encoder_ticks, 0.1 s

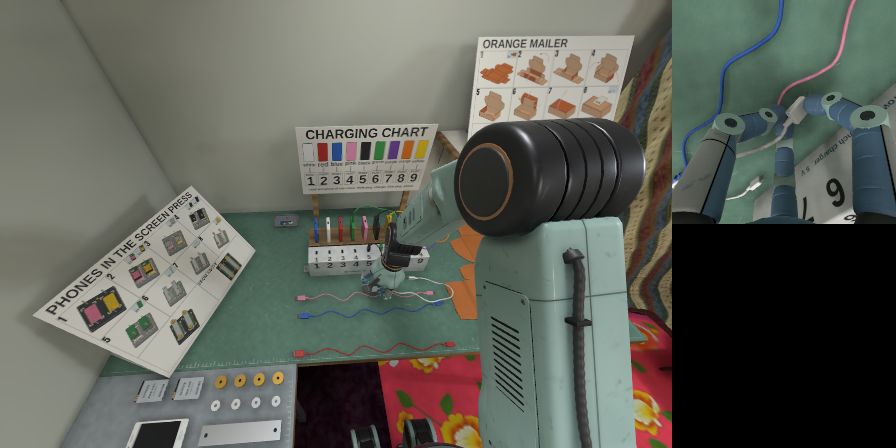R joints 0 27 118 12 24 -17, 416 24 25, 4 9 -100, 99 11 5, 12, tips 0 -7 146, 25 15 145, -5 4 148. Torso joints 244. Base. Camera 55 201 695, 70 -8 -71, -12 -99 0
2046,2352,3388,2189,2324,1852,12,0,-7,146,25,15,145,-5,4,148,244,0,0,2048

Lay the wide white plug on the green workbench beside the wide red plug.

2051,2324,3390,2180,2349,1858,0,0,0,143,20,12,144,7,-4,140,244,0,0,2048
